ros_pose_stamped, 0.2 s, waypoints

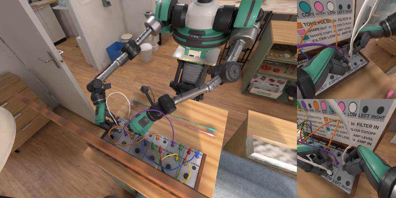R 677 -178 90, -12 59 -80, 99 13 -4, 0, tips 13 37 124, 16 57 126, 7 44 66, -10 42 59, -21 41 53. L 631 -129 87, -15 -60 -79, -97 23 1, 0, tips 15 -36 125, 16 -55 126, 7 -45 63, -10 -43 56, -22 -42 51. Base. Camera 877 145 635, -57 -37 -73, -46 88 -8
right_pose: {position: {x: 0.6766, y: -0.1781, z: 0.0904}, orientation: {x: -0.629, y: -0.709, z: -0.194, w: 0.254}}
right_gripper: {position: 0.0000}
right_thumb: {thumb_x: 0.0130, thumb_y: 0.0368, thumb_z: 0.1242}
right_index: {index_x: 0.0159, index_y: 0.0569, index_z: 0.1259}
right_middle: {middle_x: 0.0068, middle_y: 0.0438, middle_z: 0.0659}
right_ring: {ring_x: -0.0100, ring_y: 0.0421, ring_z: 0.0591}
right_little: {little_x: -0.0212, little_y: 0.0406, little_z: 0.0533}
left_pose: {position: {x: 0.6306, y: -0.1288, z: 0.0869}, orientation: {x: 0.587, y: -0.742, z: 0.199, w: 0.257}}
left_gripper: {position: 0.0000}
left_thumb: {thumb_x: 0.0146, thumb_y: -0.0364, thumb_z: 0.1248}
left_index: {index_x: 0.0160, index_y: -0.0553, index_z: 0.1258}
left_middle: {middle_x: 0.0070, middle_y: -0.0447, middle_z: 0.0631}
left_ring: {ring_x: -0.0097, ring_y: -0.0429, ring_z: 0.0563}
left_little: {little_x: -0.0218, little_y: -0.0420, little_z: 0.0510}
base: {forward: 0.0000, left: 0.0000, turn_left: 0.000}

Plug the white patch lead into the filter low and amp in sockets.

right_pose: {position: {x: 0.6769, y: -0.1782, z: 0.0899}, orientation: {x: -0.629, y: -0.709, z: -0.194, w: 0.254}}
right_thumb: {thumb_x: 0.0146, thumb_y: 0.0438, thumb_z: 0.1222}
right_index: {index_x: 0.0170, index_y: 0.0499, index_z: 0.1236}
right_middle: {middle_x: 0.0068, middle_y: 0.0437, middle_z: 0.0660}
right_ring: {ring_x: -0.0101, ring_y: 0.0421, ring_z: 0.0593}
right_little: {little_x: -0.0208, little_y: 0.0407, little_z: 0.0528}
left_pose: {position: {x: 0.6308, y: -0.1289, z: 0.0814}, orientation: {x: 0.587, y: -0.742, z: 0.198, w: 0.257}}
left_gripper: {position: 0.0004}
left_thumb: {thumb_x: 0.0166, thumb_y: -0.0509, thumb_z: 0.1203}
left_index: {index_x: 0.0184, index_y: -0.0416, index_z: 0.1207}
left_middle: {middle_x: 0.0069, middle_y: -0.0446, middle_z: 0.0633}
left_ring: {ring_x: -0.0098, ring_y: -0.0430, ring_z: 0.0567}
left_little: {little_x: -0.0214, little_y: -0.0415, little_z: 0.0514}
